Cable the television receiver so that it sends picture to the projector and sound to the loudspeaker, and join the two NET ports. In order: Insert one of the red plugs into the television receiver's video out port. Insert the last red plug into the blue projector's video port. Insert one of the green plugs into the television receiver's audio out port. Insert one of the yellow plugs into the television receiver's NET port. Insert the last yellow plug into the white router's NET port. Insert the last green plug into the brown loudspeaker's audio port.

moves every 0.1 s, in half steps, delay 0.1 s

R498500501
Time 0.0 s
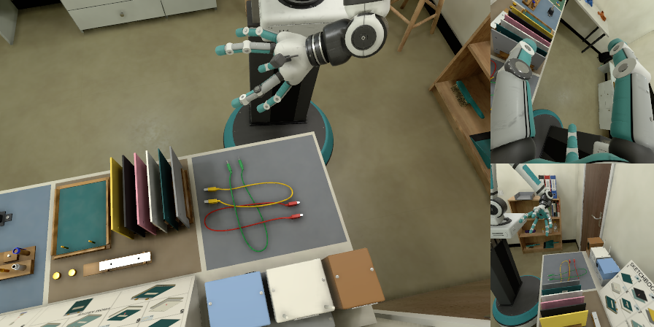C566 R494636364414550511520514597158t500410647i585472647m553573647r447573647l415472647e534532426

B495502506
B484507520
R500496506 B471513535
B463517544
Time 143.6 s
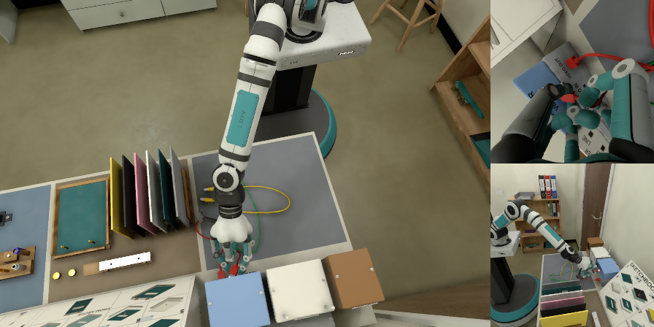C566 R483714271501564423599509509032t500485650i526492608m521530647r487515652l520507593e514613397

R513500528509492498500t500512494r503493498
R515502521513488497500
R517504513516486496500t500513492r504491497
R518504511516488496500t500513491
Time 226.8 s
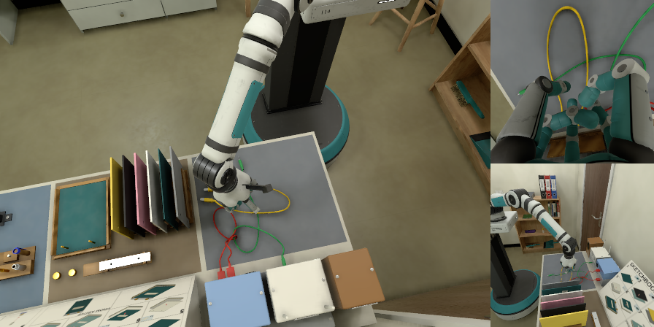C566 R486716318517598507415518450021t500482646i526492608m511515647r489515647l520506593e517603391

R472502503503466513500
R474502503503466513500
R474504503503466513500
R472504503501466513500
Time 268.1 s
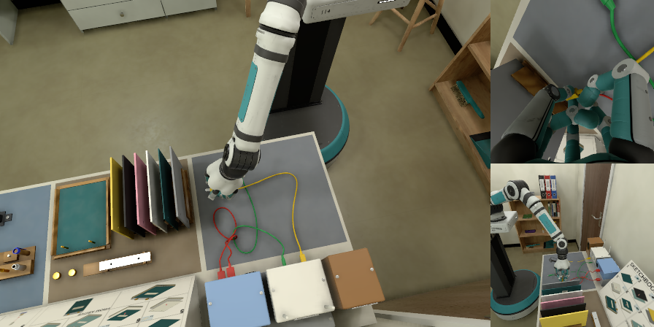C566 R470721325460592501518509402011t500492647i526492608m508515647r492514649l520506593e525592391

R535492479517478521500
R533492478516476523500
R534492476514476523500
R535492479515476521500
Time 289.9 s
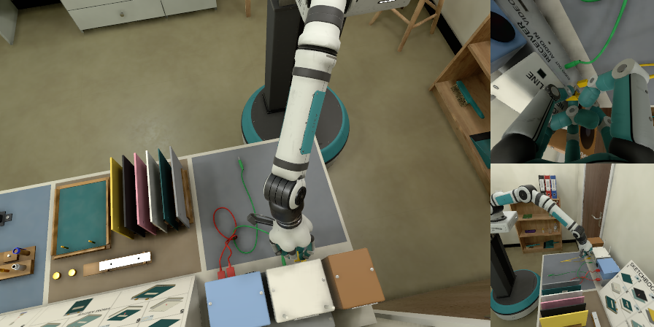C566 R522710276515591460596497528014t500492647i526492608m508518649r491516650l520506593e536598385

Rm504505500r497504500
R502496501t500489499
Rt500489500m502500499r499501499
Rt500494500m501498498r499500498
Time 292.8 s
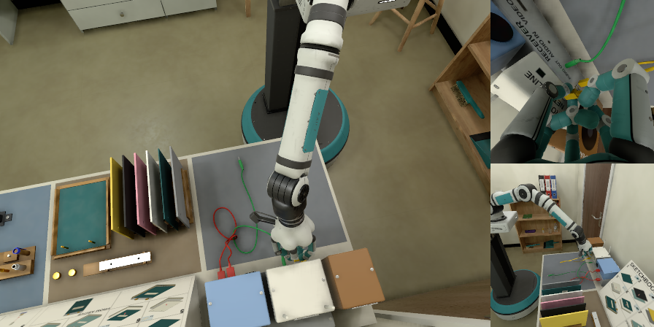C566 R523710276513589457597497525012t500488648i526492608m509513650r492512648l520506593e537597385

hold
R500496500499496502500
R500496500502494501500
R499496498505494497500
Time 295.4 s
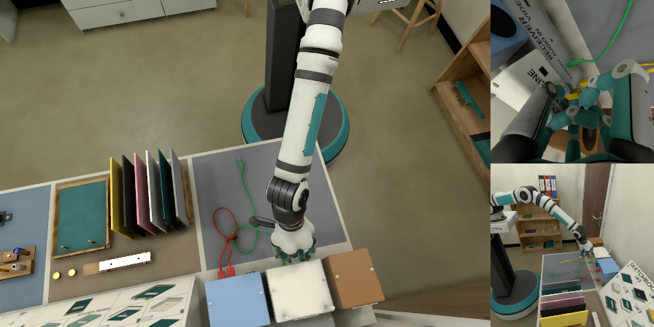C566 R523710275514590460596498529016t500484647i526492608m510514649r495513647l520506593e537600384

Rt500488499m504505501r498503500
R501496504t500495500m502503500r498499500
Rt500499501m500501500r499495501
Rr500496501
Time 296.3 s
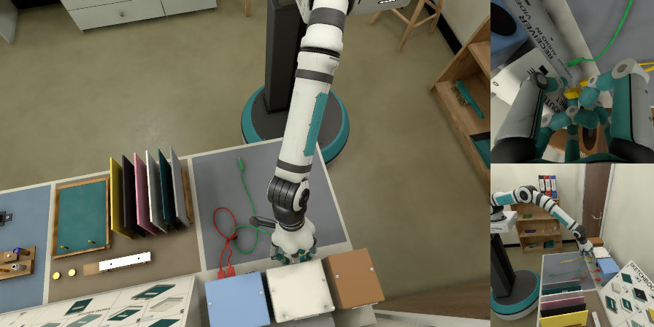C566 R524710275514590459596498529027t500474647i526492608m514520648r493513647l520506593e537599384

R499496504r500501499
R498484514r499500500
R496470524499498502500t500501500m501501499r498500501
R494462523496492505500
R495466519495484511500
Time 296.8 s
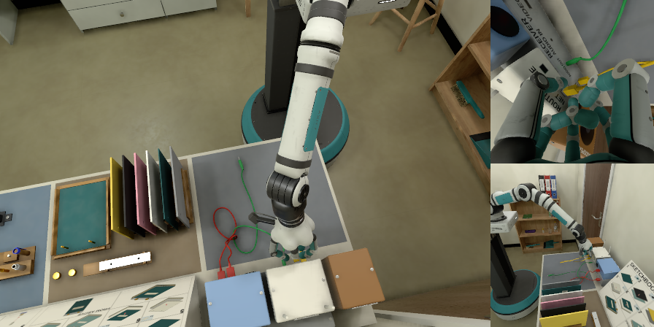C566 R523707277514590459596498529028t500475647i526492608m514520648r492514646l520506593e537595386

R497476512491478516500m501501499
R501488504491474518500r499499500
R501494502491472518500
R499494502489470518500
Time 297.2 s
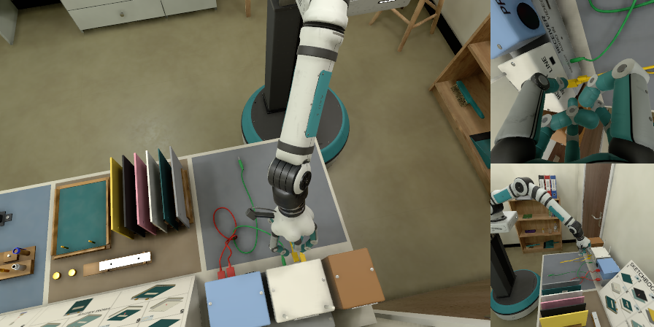C566 R522702279510589455588513546028t500475647i526492608m515521647r491513647l520506593e538587389

R499494502488470520500
R501494502490472520500
R503494503491472518500
R501494502489472518500
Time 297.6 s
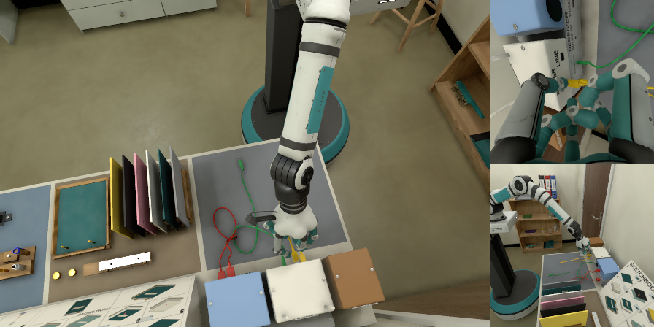C566 R522701279508587451572529562029t500475647i526492608m515521646r490513647l520506593e538585389

R499494502488472520500
R499492502490472520500
R501494502491472518500
R501494502489472518500
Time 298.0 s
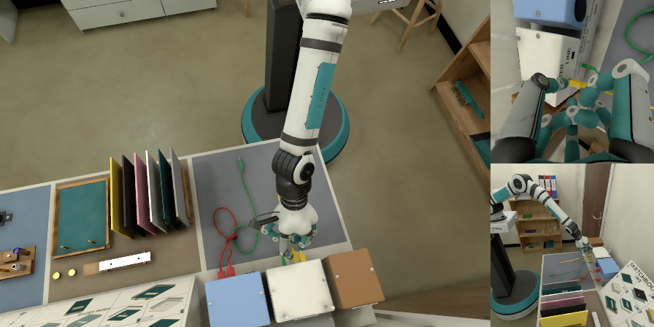C566 R522700279507584446555542572029t500475647i526492608m515521646r490513647l520506593e538584390

R499494502488470520500
R499494502488470520500
R499494502489472518500
R499492502491472518500
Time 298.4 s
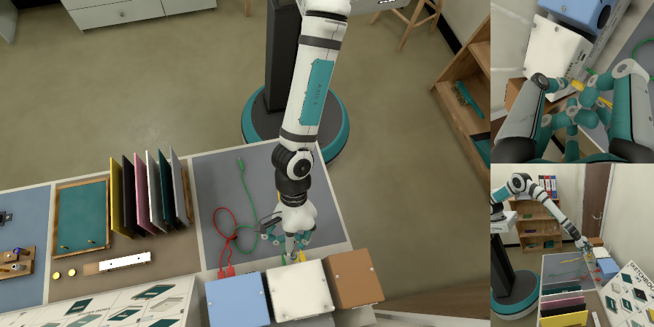C566 R522699279508580440528556578029t500475647i526492608m515521646r490513647l520506593e538582391

R499494502490470520500
R499496502488470520500
R499494502489472518500
R501494502491474516500
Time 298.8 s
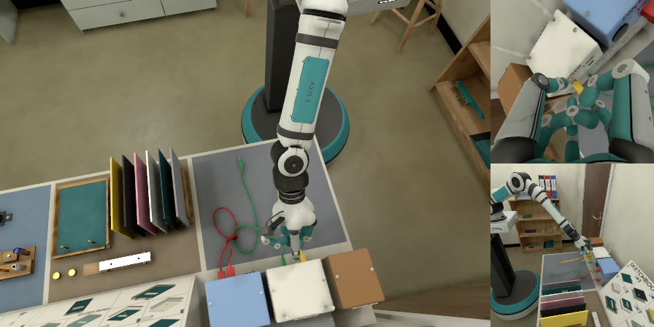C566 R522698279511576436502564577029t500475647i526492608m515521646r490513647l520506593e537582392

R501496502492480514500
R501496502493486511500
R499496502496492505500
hold
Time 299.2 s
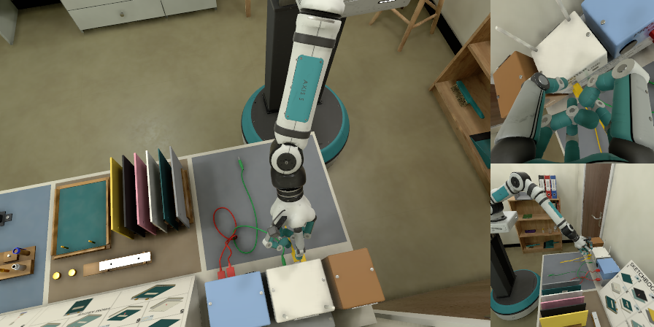C566 R522697279512574434486568572029t500475647i526492608m515521646r490513647l520506593e536581392

hold
R501498502
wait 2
Rt500516501m499498480r498503483l480493512
Rt500524500m500500463r495508465l458486515
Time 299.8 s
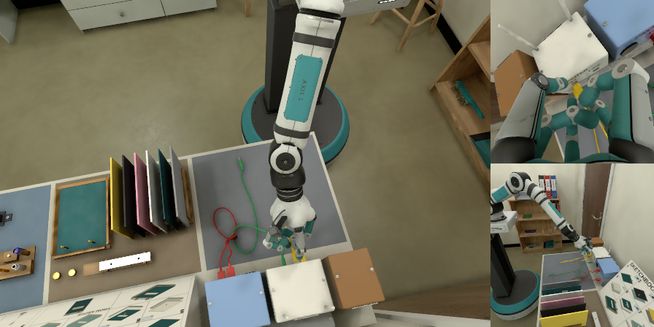C566 R522697279513574434486568572028t500476647i526492608m515521646r490513646l519506594e536581392

Rr494509469l459487514
Rl474492506
Rt500505498m503503495l490497501
Rt500502499m501502498r498503497l495498500
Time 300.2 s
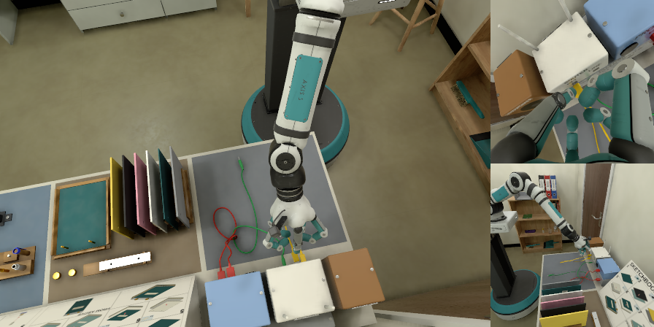C566 R522697279513574434486568572018t500499647i526492608m515521610r485520612l478493608e536581392

Rr499502496l496499500
hold
hold
Rt500486504m496494503r504494503
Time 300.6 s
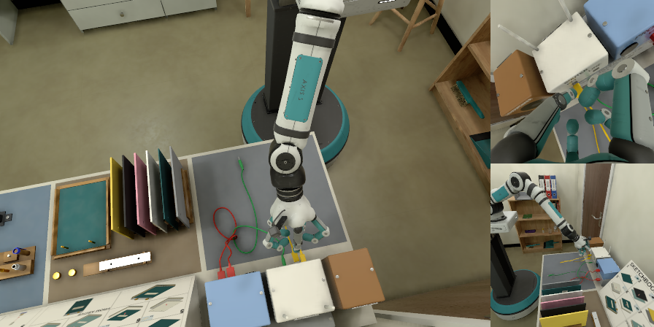C566 R522697279513574434486568572020t500500647i526492608m515522609r485522608l474492608e536581392

Rt500484505m497495503r503495503
Rt500484504m502502506r498501506
Rt500485503m504505507r496505507
Rt500491501m504505507r496505507
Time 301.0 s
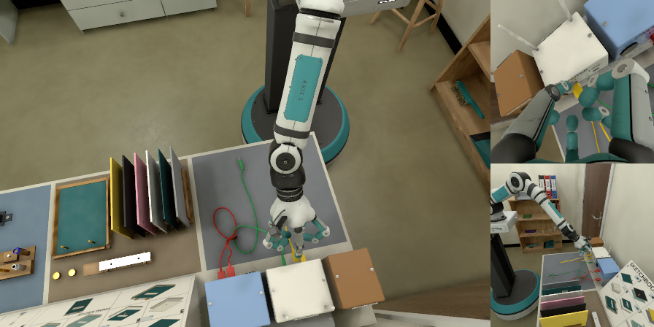C566 R522697279513574434486568572031t500481652i526492608m515521615r485521615l474492608e536581392

Rt500497499m503503506r498504506
Rt500502498m502503506r498503506
Rt500504497m502503506r498503506
Rt500505496m502503506r498503506
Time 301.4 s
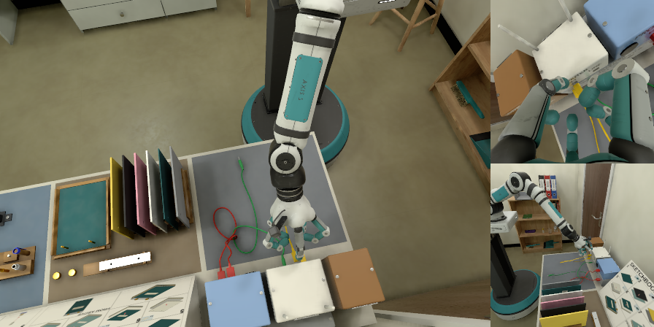C566 R522697279513574434486568572039t500479650i526492608m518525623r482525623l474492608e536581392

Rt500505496m502503505r498503505
Rt500505496m502503505r498503505
Rm502503505r498503505
Rt500513496m495494503r505494503
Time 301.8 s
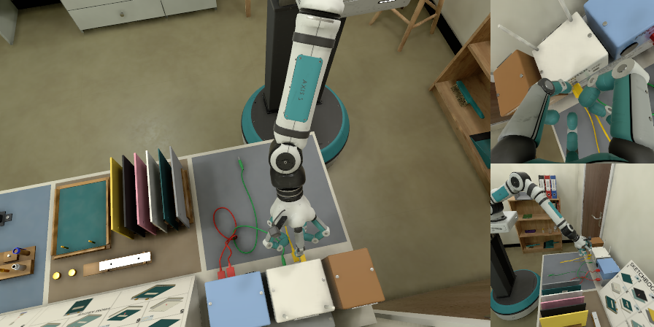C566 R522697279513574434486568572041t500486645i526492608m521529630r479529629l474492608e536581392

Rt500526483m495494503r505493503
Rt500527478m495493503r505493503
Rt500523478m495493502r505493502
Rm495493502r505493502
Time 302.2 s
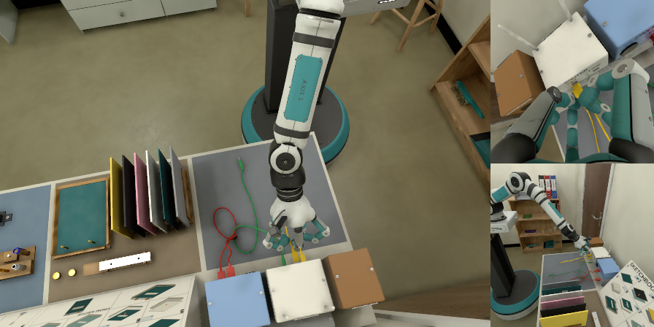C566 R522697279513574434486568572029t500515624i526492608m515522634r485521633l474492608e536581392

Rm495493502r505493502
Rm495493501r505493501
Rm498496503r502497503
Rm500499504r500499504
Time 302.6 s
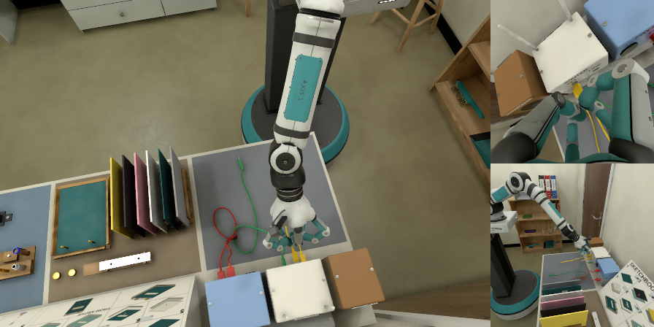C566 R522697279513574434486568572022t500521618i526492608m510514636r490514635l474492608e536581392

Rm501502504r498502504
Rm502503505r498503505
Rm503504505r498504505
Rm503504505r497504505
R499502502m503504504r497504504
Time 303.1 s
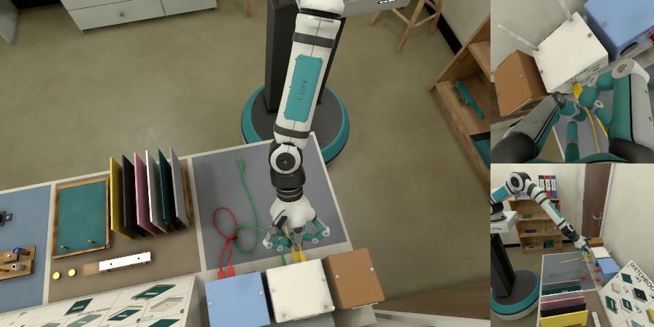C566 R522697279513574434486568572026t500521618i526492608m513517642r488517642l474492608e536581392

R499516502r498503503
R502532501502500499500
R502536499
R501532498
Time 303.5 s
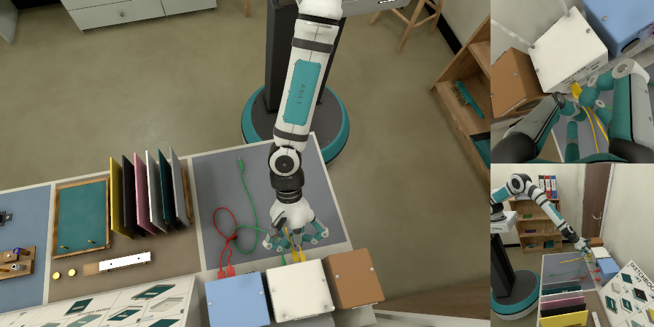C566 R522702278513574435486567573033t500521618i526492608m515521646r485521646l474492608e535586390

R500524500
R500518500
hold
R501502502
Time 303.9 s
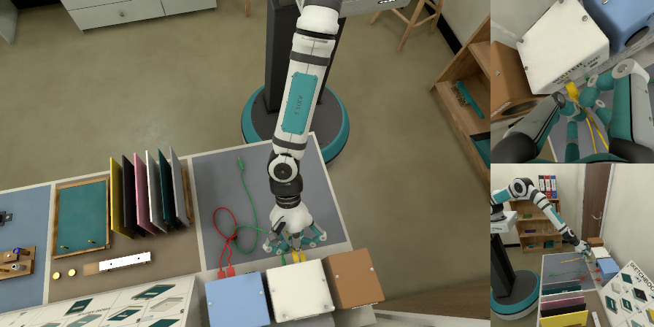C566 R522708278513574434486567573033t500521618i526492608m515521646r485522647l474492608e535589388

hold
hold
Rm495494500r504493500
hold
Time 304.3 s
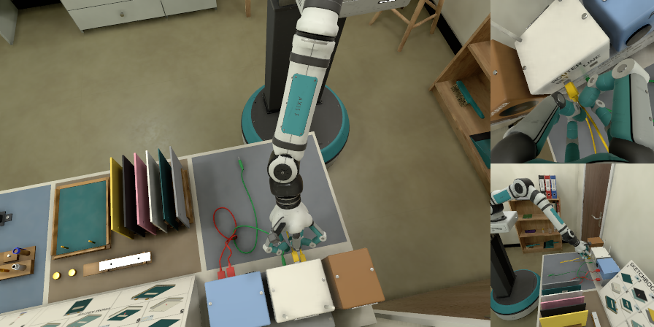C566 R523708278513574434486567573031t500521618i526492608m515520646r485520647l474492608e535589388

Rm495494500r504494500
Rm495493500r505493499
Rm495493499r506493499
Rm494492498r506492498
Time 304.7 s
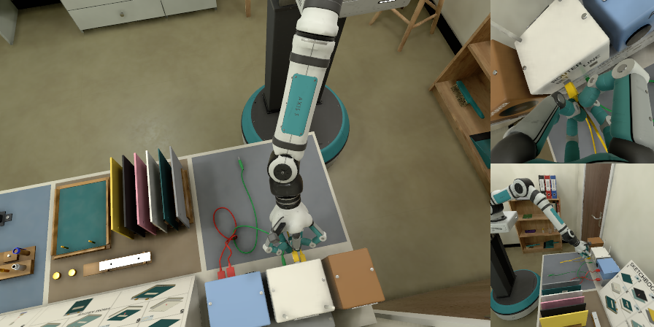C566 R522708278513574435486567573020t500521618i526492608m510513647r490513647l474492608e535589388

Rm493491496r507492497
Rm492491495r509491495
Rt500500499m492493496r509493495
Rm492495496r508495496
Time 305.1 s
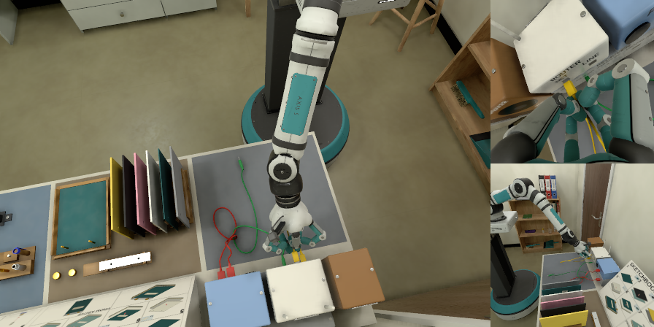C566 R522708279513575435486567573015t500521618i526492608m510509647r491509647l474492608e535589388

Rm492496497
Rt500500501
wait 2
R502496494
hold
R500496492
hold
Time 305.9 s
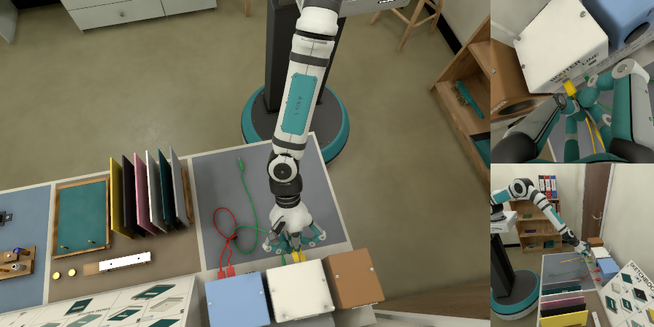C566 R522708278513575435486566573015t500521618i526492608m509509648r491509647l474492608e535589388

R502496492
R505496491
hold
R503494488
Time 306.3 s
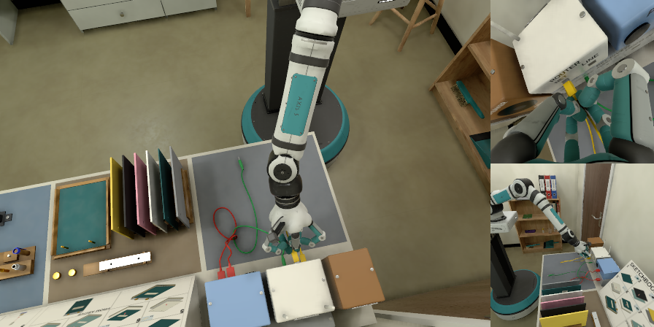C566 R522708278513575435486566574016t500521618i526492608m510510648r491510648l474492608e535590388

R503494488
hold
Rt500500499
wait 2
R503494488
R503492488
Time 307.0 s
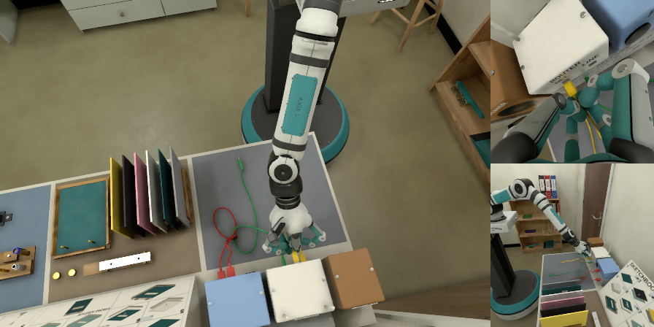C566 R522708278513575435486566574017t500521617i526492608m510510648r491511648l474492608e535590388

R504490487
R504490485
R507492483
hold
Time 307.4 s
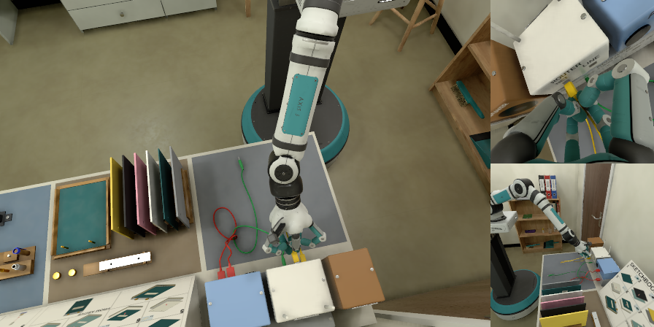C566 R522708278513575435486566574019t500521618i526492608m510512649r491513648l474492608e535590388

R505494483
R505494481
hold
hold
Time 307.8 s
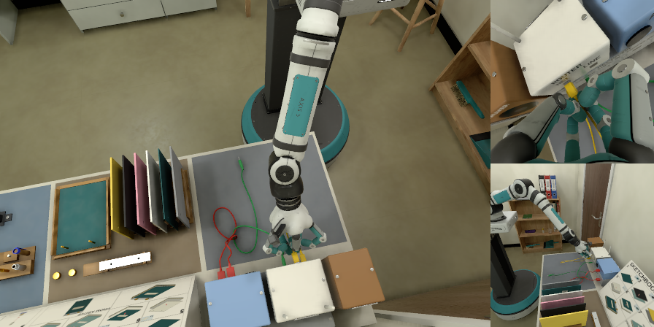C566 R522708277513575436486566574020t500521617i526492608m510513649r491514649l474492608e535590388

R507492481
R507490481
R508490479
R507492481
